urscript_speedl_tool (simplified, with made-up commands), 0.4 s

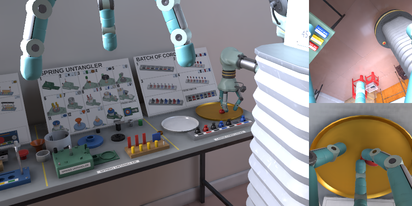R 312 517 1293, -1 100 -1, -100 -1 0, 24, tips 0 -34 146, 9 6 148, -13 8 150. L -49 56 317, 0 100 0, -15 0 99, 142, tips 0 82 147, 71 -41 147, -71 -41 147. Base. Camera 553, -2 34 94, 100 5 0

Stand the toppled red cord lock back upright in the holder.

right: speedl(in_tool([-0.001, 0.000, 0.012, 0.00, 0.00, 0.00]), a=5)
right: rq_move(219)
right: set_thumb([0.000, 0.000, 0.000])
right: set_index([0.000, 0.000, 0.000])
right: set_middle([0.000, 0.000, 0.000])
left: speedl(in_tool([0.000, 0.000, 0.000, 0.00, 0.00, 0.00]), a=5)
left: rq_move(0)
left: set_thumb([0.000, 0.000, 0.000])
left: set_index([0.000, 0.000, 0.000])
left: set_middle([0.000, 0.000, 0.000])
set_base([0.000, 0.000, 0.000])
